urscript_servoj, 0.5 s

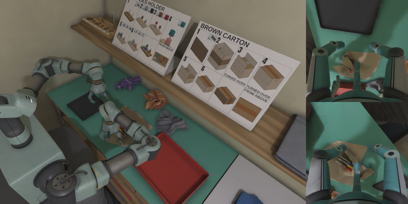R joints 80 14 -85 113 -139 119 136, 391 6 66, 0 0 -100, -21 98 0, 59, tips 0 -38 147, 33 19 147, -33 18 147. L joints 91 49 -88 104 -126 113 59, 492 260 119, 0 0 -100, 76 65 0, 70, tips 0 42 147, 37 -21 147, -37 -21 146. Torso joints 294. Base. Camera 47 -579 1043, 53 46 -71, 70 -71 6
servoj([1.3920, 0.2362, -1.4785, 1.9715, -2.4219, 2.0785, 2.3731]) # right
rq_move(148) # right
set_thumb([0.000, -0.038, 0.147]) # right
set_index([0.033, 0.019, 0.147]) # right
set_middle([-0.033, 0.018, 0.147]) # right
servoj([1.5849, 0.8478, -1.5286, 1.8153, -2.2007, 1.9748, 1.0256]) # left
rq_move(130) # left
set_thumb([0.000, 0.042, 0.147]) # left
set_index([0.037, -0.021, 0.147]) # left
set_middle([-0.037, -0.021, 0.146]) # left
set_torso([0.294])
set_base([0.000, 0.000, 0.0000])

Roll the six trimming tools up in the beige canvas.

servoj([1.3318, 0.1585, -1.5073, 1.9075, -2.4836, 2.0543, 2.4506]) # right
rq_move(129) # right
set_thumb([0.000, -0.043, 0.147]) # right
set_index([0.037, 0.021, 0.147]) # right
set_middle([-0.037, 0.022, 0.147]) # right
servoj([1.5909, 0.8733, -1.5386, 1.7832, -2.1974, 1.9683, 0.9721]) # left
rq_move(129) # left
set_index([0.038, -0.021, 0.147]) # left
set_middle([-0.038, -0.022, 0.147]) # left
set_base([0.000, 0.000, 0.0004])
